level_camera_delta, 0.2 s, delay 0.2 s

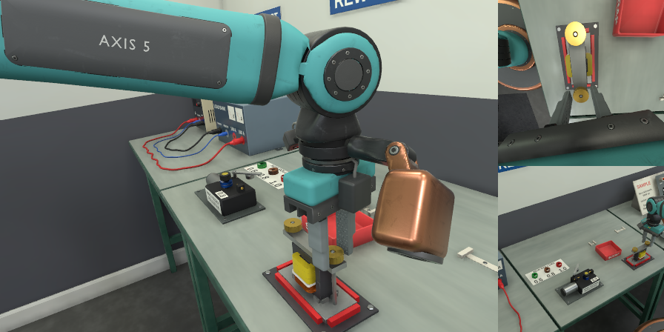R 77 258 349, -1 100 0, 81 0 58, 35. Camera 357, -4 34 94, 99 12 0

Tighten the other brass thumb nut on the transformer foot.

R499500500501384500500
